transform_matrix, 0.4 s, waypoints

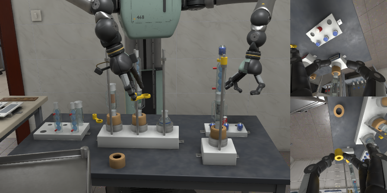R 618 -177 286, 8 33 -94, -97 25 0, 16, tips 0 -18 145, 23 78 145, 0 16 146, -23 78 145. L 487 319 203, 14 -21 -97, 80 60 -1, 35, tips 0 27 129, 23 -100 131, 0 -25 130, -23 -102 129. Base. Camera 1655 -339 611, -93 18 -31, 20 98 -3
right matrix: -0.236 -0.968 0.084 0.618 -0.910 0.251 0.329 -0.177 -0.340 0.001 -0.940 0.286; gripper: 0.016; thumb: 0.000 -0.018 0.145; index: 0.023 0.078 0.145; middle: 0.000 0.016 0.146; ring: -0.023 0.078 0.145
left matrix: -0.587 0.798 0.137 0.487 0.771 0.603 -0.205 0.319 -0.246 -0.015 -0.969 0.203; gripper: 0.035; thumb: 0.000 0.027 0.129; index: 0.023 -0.100 0.131; middle: 0.000 -0.025 0.130; ring: -0.023 -0.102 0.129
base: 0.000 0.000 0.000

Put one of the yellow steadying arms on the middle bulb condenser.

right matrix: 0.025 -1.000 -0.018 0.606 -0.940 -0.029 0.339 -0.174 -0.339 0.009 -0.941 0.389; gripper: 0.000; thumb: 0.000 -0.011 0.142; index: 0.023 0.079 0.145; middle: 0.000 0.005 0.142
left matrix: -0.595 0.792 0.137 0.488 0.766 0.610 -0.202 0.319 -0.243 -0.015 -0.970 0.203; index: 0.023 -0.104 0.128; middle: 0.000 -0.026 0.131
